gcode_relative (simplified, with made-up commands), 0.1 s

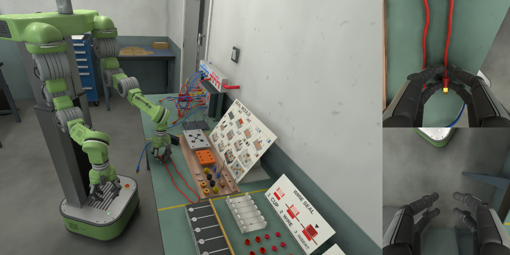R 405 -422 48, 0 0 -100, 82 57 0, 27, tips 18 -21 147, 18 21 146, -18 22 146, -18 -21 146. L 520 -108 15, 2 -1 -100, -72 -69 0, 2, tips 19 7 147, 18 -10 147, -18 -12 146, -18 10 146. Base. Camera 837 -938 756, -17 83 -52, 97 24 6

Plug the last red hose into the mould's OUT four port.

T1 G91 G1 X0.6 Y-0.2 Z-0.4 A0.0 B0.0 C0.0 S26.5
T2 G91 G1 X0.4 Y-0.1 Z8.7 A0.0 B0.0 C0.0 S0.0
